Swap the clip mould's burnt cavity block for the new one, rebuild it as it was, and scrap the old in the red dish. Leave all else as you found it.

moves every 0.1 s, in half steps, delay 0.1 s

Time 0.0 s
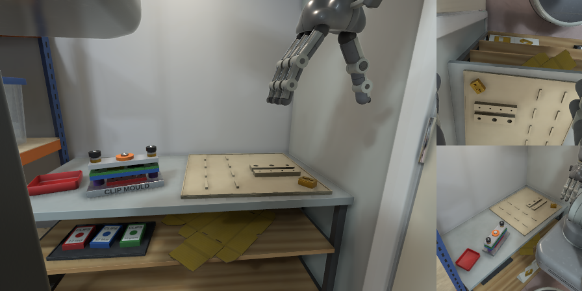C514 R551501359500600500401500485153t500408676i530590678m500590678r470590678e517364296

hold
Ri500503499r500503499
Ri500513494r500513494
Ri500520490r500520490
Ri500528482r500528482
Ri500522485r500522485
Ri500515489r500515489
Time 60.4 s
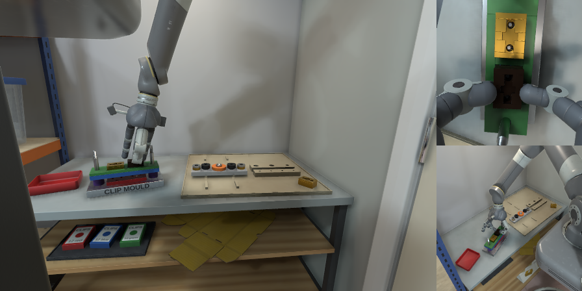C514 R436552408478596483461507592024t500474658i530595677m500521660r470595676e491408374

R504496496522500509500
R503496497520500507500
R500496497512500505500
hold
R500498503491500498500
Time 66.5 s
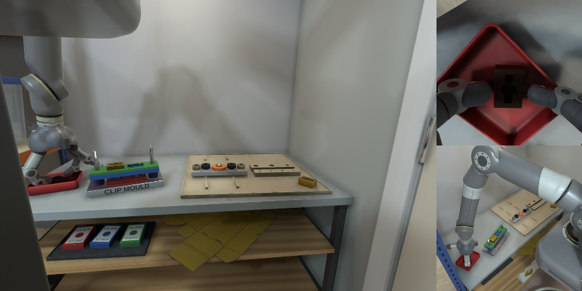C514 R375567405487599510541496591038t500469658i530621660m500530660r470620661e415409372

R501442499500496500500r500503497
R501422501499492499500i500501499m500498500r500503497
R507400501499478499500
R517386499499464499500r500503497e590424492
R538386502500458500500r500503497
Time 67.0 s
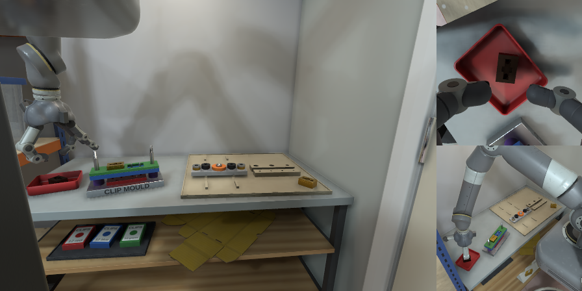C514 R376546405486599509530496595036t500469658i530624657m500528660r470617663e423395368

R564400503499456499500
R589432502497456500500r500505496
R612468500497458500500
R628490501497456500500
R630498500497456500500r500505496
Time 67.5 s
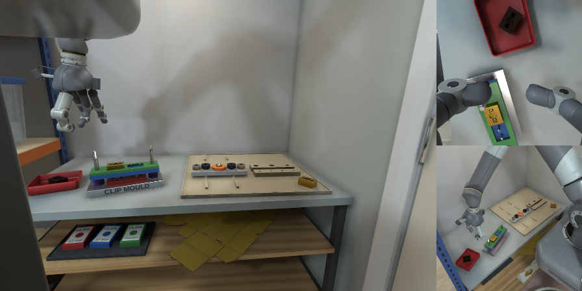C514 R399527405484599503488495599036t500469658i530624657m500528660r470620662e453380365

R630500500499456499500r500504496
R630500500499456499500e615512484
R630500500499456499500r500504496
R632502499499456499500
R629502499500456500500
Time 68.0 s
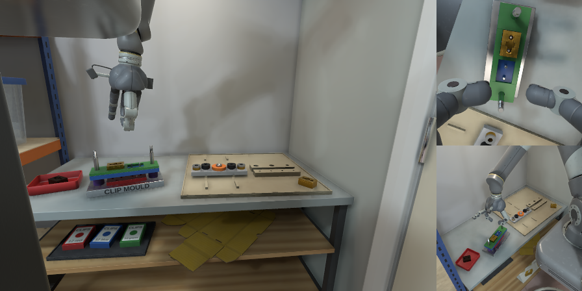C514 R436526405485599496448496585036t500469658i530624657m500528660r470621661e485382361

R629502499500456500500
R630500500499456499500
R630500500499456499500e569518465
R629500499499454499500e563520465
R628500501500454497500e553518467
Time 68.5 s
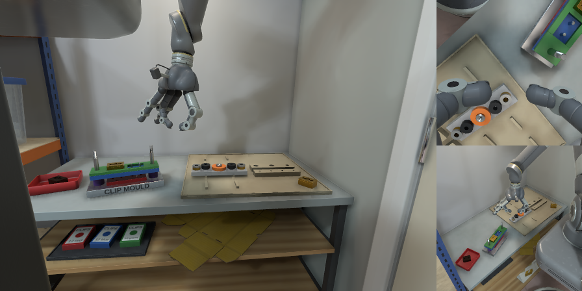C514 R472527405488599490417496556036t500469658i530624657m500528660r470621660e508386351

R629500502501456499500
R629502499501456499500
R629500499500456497500
R628500501499456499500
R628500501500454500500e537526476
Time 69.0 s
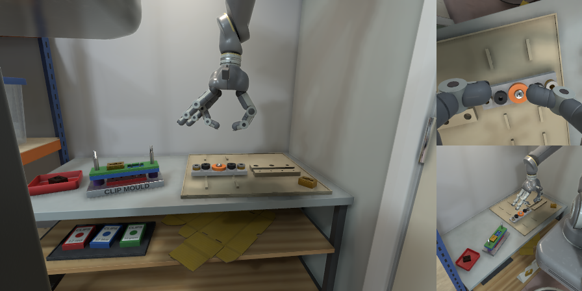C514 R509526404494599486401496515036t500469658i530624657m500528660r470621660e521391342

R629500499501456499500r500505496e534524477
R630500498500456497500e529526483
R629502499500456497500r500503497e528530487
R626510502501456499500e528538490
R622524501501454499500e527546494
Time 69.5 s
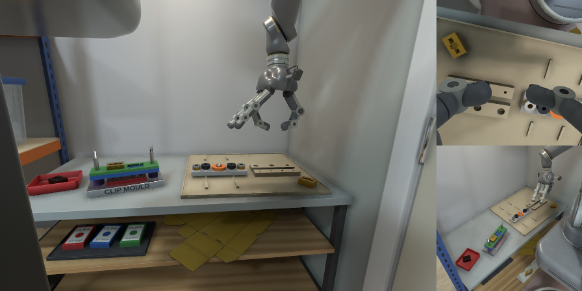C514 R545527404500599485404496473036t500469658i530624657m500528660r470625657e531399336

R608552499501456499500e526562501
R586576499501458499500e523572507
R552586501501462499500e516570512
R524580503503470497500e511558512
R507562501501482496500e506542508
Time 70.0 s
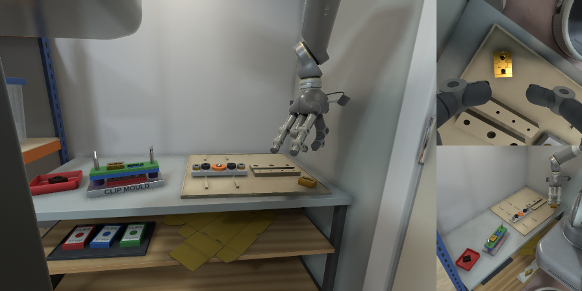C514 R569545404505599486422495438036t500469658i530624657m500528660r470625657e538417337

R499540501501492499500e502526507
R499520501
hold
hold
R497498500
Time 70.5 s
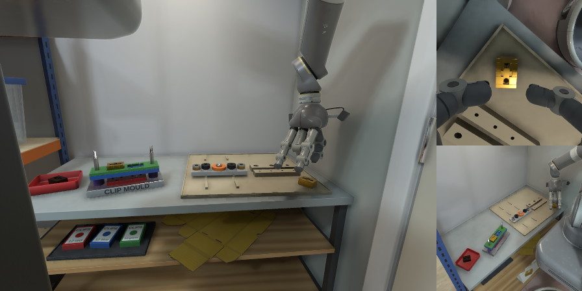C514 R570552404506599487426496433036t500469658i530624657m500528660r470625657e538424339

hold
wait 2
R497498500
hold
hold
R500500500
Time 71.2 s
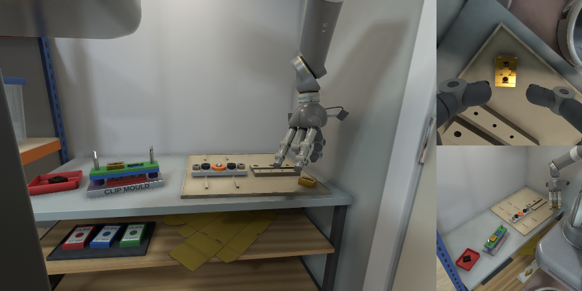C514 R569552404506599487425496433036t500469658i530624657m500528660r470625657e538423339

R500508500t500497500m500504500
R500520500500498497500
R501534501t500497500
R501548501500500500500
R500550500
R500540500
